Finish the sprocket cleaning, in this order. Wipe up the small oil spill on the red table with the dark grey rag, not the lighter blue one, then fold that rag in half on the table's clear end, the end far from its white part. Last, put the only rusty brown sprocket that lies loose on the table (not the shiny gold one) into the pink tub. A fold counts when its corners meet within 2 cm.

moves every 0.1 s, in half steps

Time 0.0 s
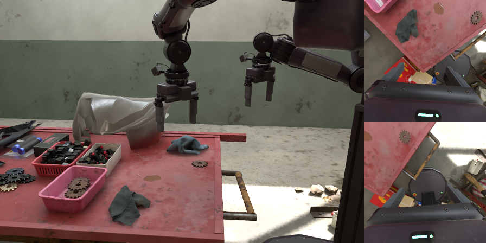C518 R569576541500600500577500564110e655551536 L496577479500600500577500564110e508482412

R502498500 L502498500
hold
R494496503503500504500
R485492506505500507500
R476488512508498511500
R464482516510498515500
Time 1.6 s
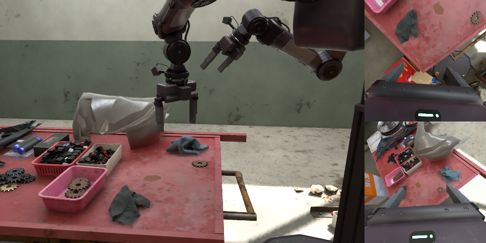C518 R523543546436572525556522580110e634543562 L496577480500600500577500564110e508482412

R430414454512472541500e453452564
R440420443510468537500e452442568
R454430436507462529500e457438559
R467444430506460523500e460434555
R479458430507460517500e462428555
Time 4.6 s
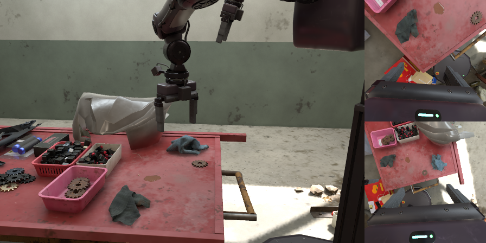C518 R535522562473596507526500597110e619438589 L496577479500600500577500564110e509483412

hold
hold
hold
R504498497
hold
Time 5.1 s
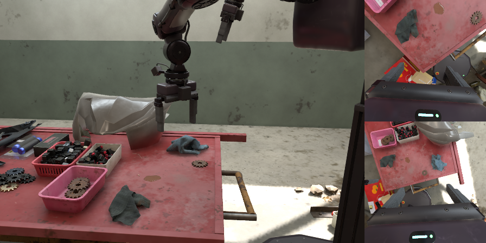C518 R535522561473596507526500597110e619438589 L496577480500600500577500564110e509483412

R506498499
hold
hold
hold
L502498500500502500500
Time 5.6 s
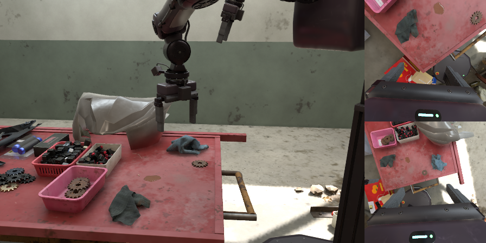C518 R536522561473596507526500597110e619438589 L496577480500600500577500564110e509483412

L502496502500508500500
L501494506500516498500
L498492510501526496500
L492490511501534496500
L485486508499540496500e478464528
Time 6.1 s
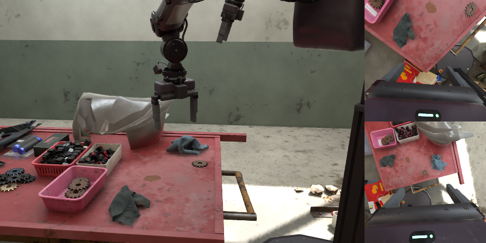C518 R536522561473596507526500597110e619438589 L495576482503600500588497548110e506480415

Re496500499 L479480505499546496500e476450530
L472474500499550496500e482442527
L458464490499554496500e488434524
L454458479499552496500e495430521
L449452472500550500500e504424515
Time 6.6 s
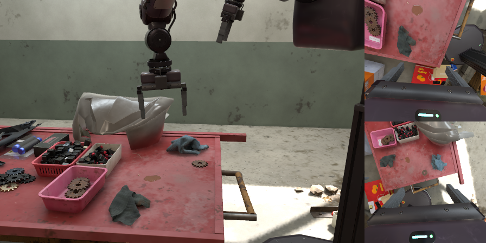C518 R536522561473596507526500597110e619438589 L485569481507600497600493502110e503465421

L444444464500546502500e512428510
L443438456500542502500e519432505
L446436452502538502500e524438500
L449436447503532504500e528446496
L457438448503526504500
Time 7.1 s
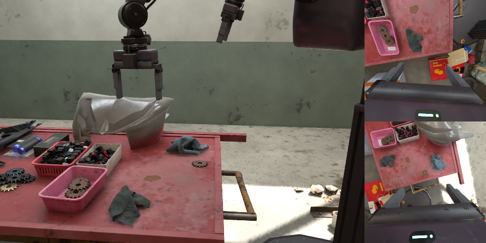C518 R536522561473596507526500597110e619438589 L469552469503600497593496464110e509446421

L466444453503522504500
L473452460505518503500
L481464469505514503500
R502498500 L491476479
L496486488500502502500
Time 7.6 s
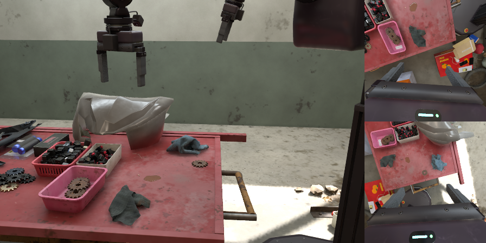C518 R536522561473596507526500597110e619438589 L461541459500600500587500450110e516437418

hold
hold
hold
hold
hold
